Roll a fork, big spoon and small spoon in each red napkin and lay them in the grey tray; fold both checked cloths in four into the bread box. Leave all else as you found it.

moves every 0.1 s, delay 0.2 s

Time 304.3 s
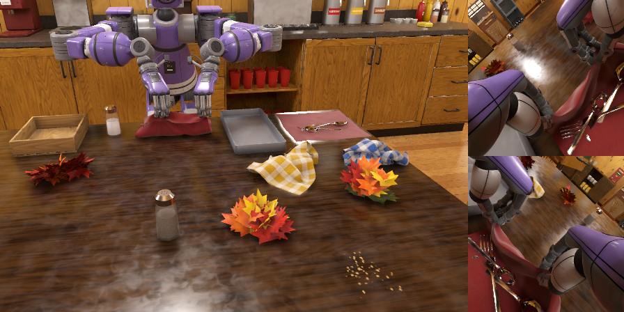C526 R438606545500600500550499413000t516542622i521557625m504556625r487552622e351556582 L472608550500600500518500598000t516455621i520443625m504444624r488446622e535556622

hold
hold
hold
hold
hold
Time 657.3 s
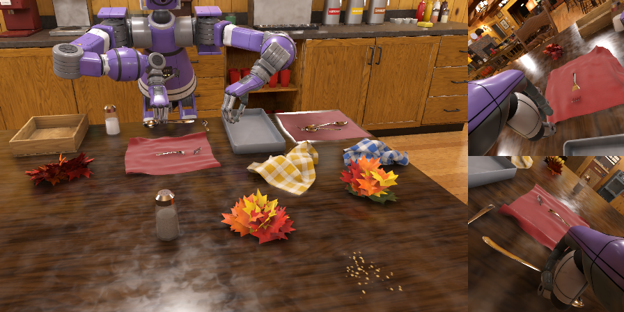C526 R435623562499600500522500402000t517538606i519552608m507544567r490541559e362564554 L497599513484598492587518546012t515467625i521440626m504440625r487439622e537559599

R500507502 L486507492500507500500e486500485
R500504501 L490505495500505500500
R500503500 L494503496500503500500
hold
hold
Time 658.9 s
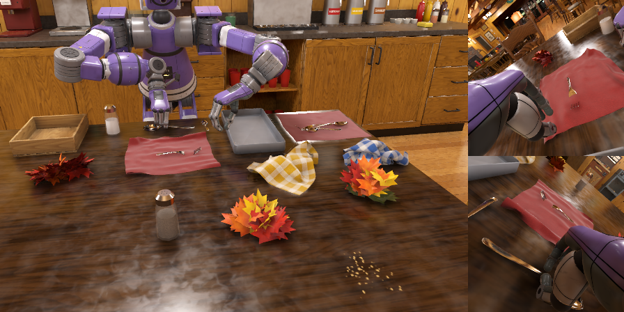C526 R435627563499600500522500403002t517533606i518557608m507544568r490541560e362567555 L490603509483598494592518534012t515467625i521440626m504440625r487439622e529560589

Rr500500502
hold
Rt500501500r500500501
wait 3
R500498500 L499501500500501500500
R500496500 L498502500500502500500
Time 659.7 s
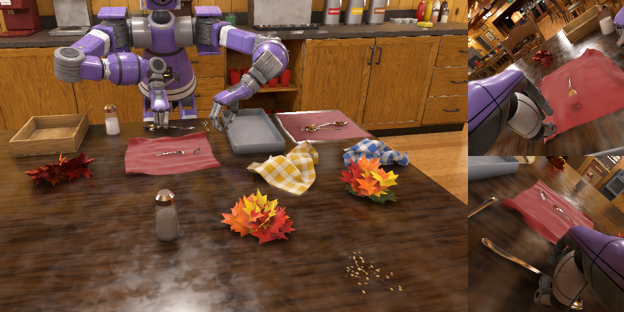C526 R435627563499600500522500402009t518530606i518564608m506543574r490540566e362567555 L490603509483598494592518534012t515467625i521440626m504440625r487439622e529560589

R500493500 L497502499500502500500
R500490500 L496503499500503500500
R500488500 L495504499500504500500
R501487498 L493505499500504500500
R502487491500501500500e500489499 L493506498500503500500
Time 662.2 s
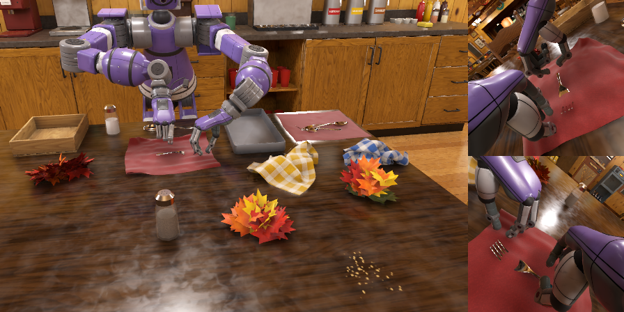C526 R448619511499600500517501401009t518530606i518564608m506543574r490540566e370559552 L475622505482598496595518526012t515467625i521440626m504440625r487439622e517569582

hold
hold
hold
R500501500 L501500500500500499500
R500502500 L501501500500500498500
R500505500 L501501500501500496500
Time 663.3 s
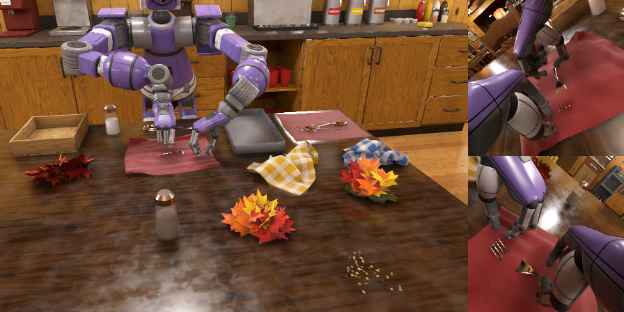C526 R449623510499600500517500401009t518530606i518564608m506543574r490540566e371561552 L475623505491600497596510526012t515467625i521440626m504440625r487439622e516568581

R500505501499500499500 L500502500501500496500
R500503500 L500501500501500498500
R500502500
L500500500500500499500
hold
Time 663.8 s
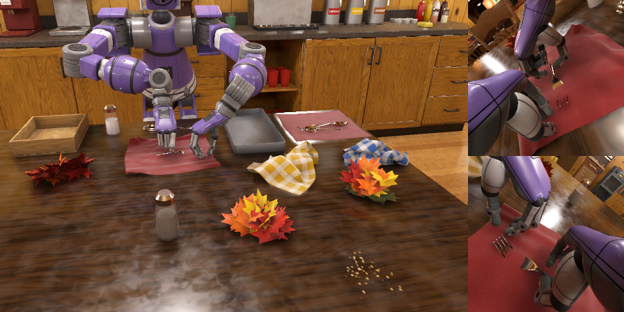C526 R449625510500600499517499401009t518530606i518564608m506543574r490540566e372563553 L476624505498600499597502525012t515467625i521440626m504440625r487439622e515567580

hold
R500501500
R500502500
R500504500 L500501500
R500505500 L500502500
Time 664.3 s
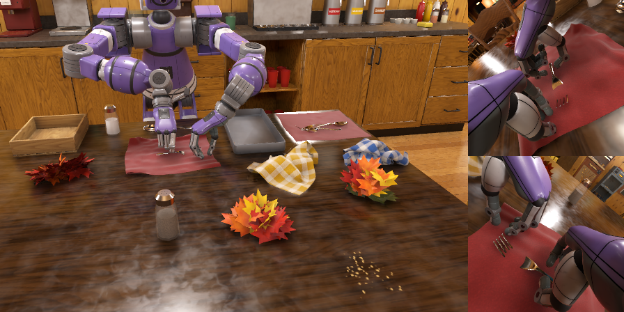C526 R449626511500600499517499401009t518530606i518564608m506543574r490540566e372563553 L476624505499600499597501526012t515467625i521440626m504440625r487439622e515567580

R500505500 L500502500
R500505500 L500502500
R500504500e501499500
R500503500 L500501500
hold
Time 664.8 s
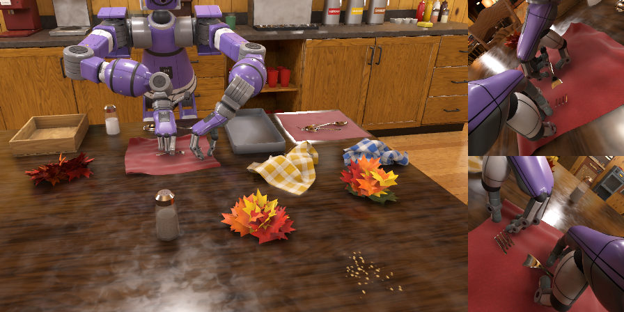C526 R449629511500600499517499401009t518530606i518564608m506543574r490540566e372565553 L476625505499600499597501526012t515467625i521440626m504440625r487439622e515567580

hold
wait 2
L500502500
L500503500
L500503500
L500504500
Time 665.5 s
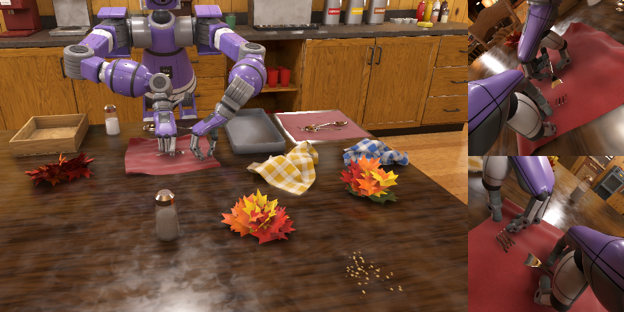C526 R449629511500600499517499401009t518530606i518564608m506543574r490540566e372565553 L476625505499600499597501526012t515467625i521440626m504440625r487439622e515567580

hold
Lt499499500
hold
Lt499499499
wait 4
Rt499504500i500495500 Li500499500
hold
Rt500504500i501495500 Li500498500
Ri501495500 Lt500501501
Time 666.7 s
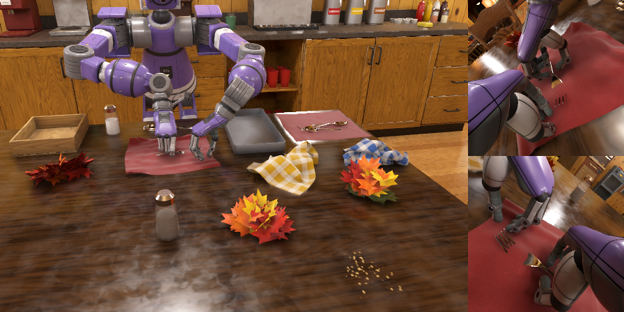C526 R449629511500600499517499401008t518531606i518563608m506543574r490540566e372565553 L476626505499600499597502526011t515466624i521441625m504440625r487439622e514568579

Rt500502500i500495500
Ri500495500 Lr500502500
Rt500502500i500495499 L500504501t500496499i500503499m500502499r500506500
Rt500503500i501495499m500500501 Lt501494498i500504499m500503499r500506500
Rt500499500i500499499 Lt501496499
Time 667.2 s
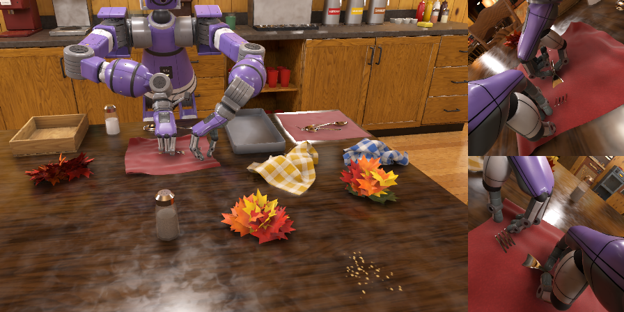C526 R449629511500600499517499401000t517535606i518556608m506543574r490540566e372565553 L476626505499600499597501526012t515466624i521439625m504440625r487439622e514567579

Rt501501498i501497498m500500499r500500499 Lt501498499i500501500m500501500
Rt501502498m500500497r500500497
Rt501504498i501496498 Lt500501500i500499500
Rm500500497r500500497 Lt500501501i500498501m500499501
Ri500497499m500500497r500501497
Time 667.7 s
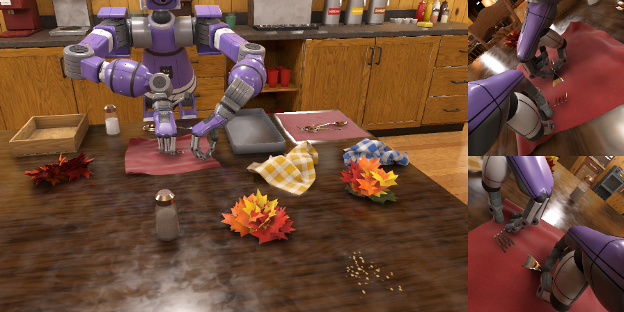C526 R449629511500600499517499401000t518536605i519553607m506543572r490540564e372564553 L476626505499600499597501526006t515463623i521443624m504443624r487445622e514568580

Rt500503499
Rm500501498 L500504500i500499500r500501500
Lr500502500
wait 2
Lt500502500
hold
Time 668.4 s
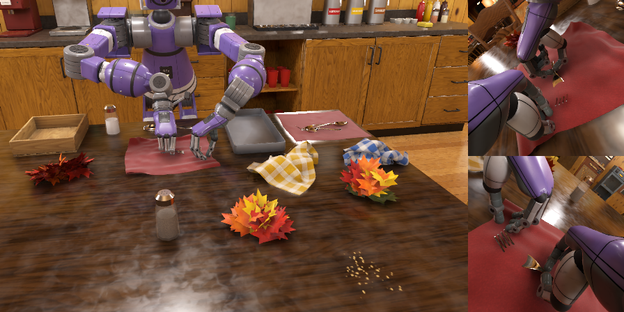C526 R449629511500600499517499401000t518536606i519553608m506544568r490541560e372564553 L476626505499600499597501526007t515464623i521441624m504442625r487447622e514568579

Li500500501
R500500500
R500498500
R500497499 Lt500501501
R500496499
R500496499
R501495500 L501504501m500501500
R501495500t500505498i501496498m500500499r500501499 Lt500501500
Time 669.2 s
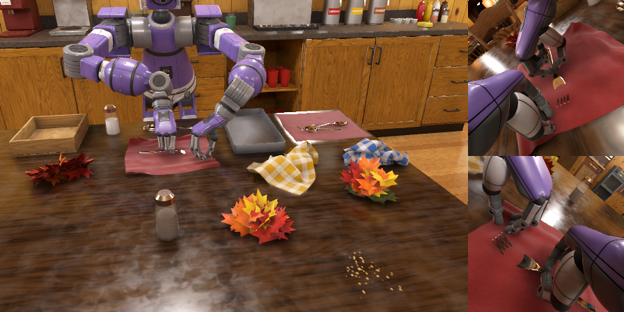C526 R449627511500600499517499401000t518536606i519553608m506544568r490541560e372564553 L475626505498600499597502526007t515464624i521443625m504442625r487447622e514568579

R500495500
R500496499m500500497r500501498
R500496499m500500498
R500496500t501505498i501495498 Li500499500
Rt501506497i501494497m500500499r500500499
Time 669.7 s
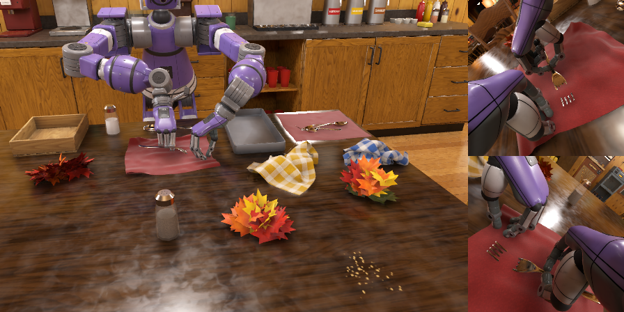C526 R449625511500600499517499401000t517537606i519553608m506544566r490542559e371563553 L475626505498600499597502526006t515464624i521443625m504443625r487447622e514568580

R500499500
Rt501507497m500501498r500501498
hold
hold
R500500499 L501502501
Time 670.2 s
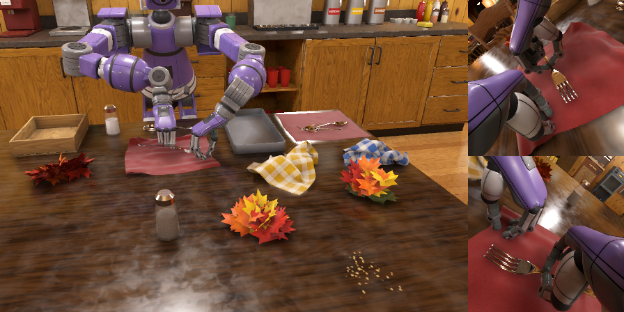C526 R449624511500600499517499401000t517537606i520552608m506544564r490543557e371562553 L475626505499600499597502526006t515464624i521442625m504443625r487447622e514568580

R500501499501500498500 L501500501
R500501499501500496500 L501497501
R499501499501500495500 L501493500
R500501499501500494500 L502488500
R500502498501500494500 L503486501500499501500t500502500i500498500m500497500r500493500
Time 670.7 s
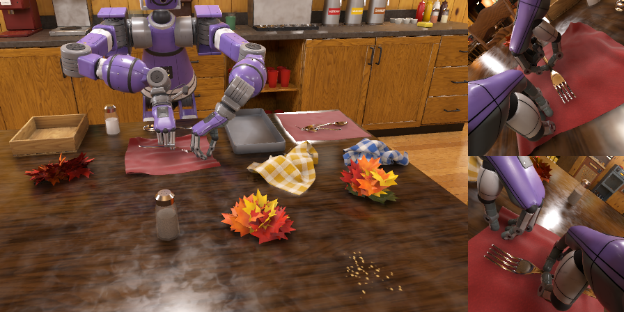C526 R449624510504600500517500401000t517537607i520552608m506545563r490543556e370563553 L476625506499600499597501526007t515465624i521442625m504443625r487447622e515567580

R500502498501500494500t502508496m500500499 L506485503500498502500
R500502499501500495500 L509484504500496502500t500503500i500497500m500496500r500492500
R500503500 L512482506499493503500t500508500i500492500m500492500r500491500
R500503500 L515481507498491504500t500510500i500491500m500490500r500491500
R500502500 L518480507498490504500r500492500
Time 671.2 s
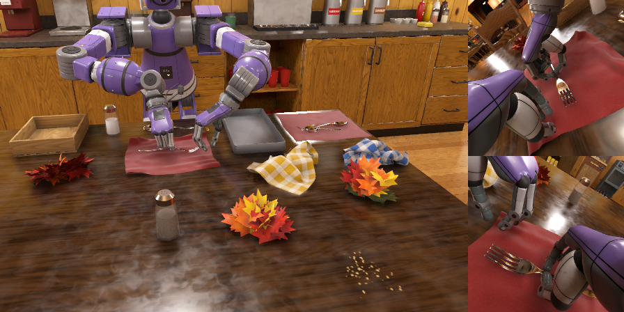C526 R449625510514599502517500401000t517537607i520552608m506545562r490543556e366565554 L479617507497600499595504530013t515467624i521439625m504439625r487439622e519565582

R500502500 L518481507499491504500
R500502500 L517482507499491504500e519492517
R501502500 L514485506499492504500e516492515
L510489504499495503500
R500501500e501496499 L506494503499497502500
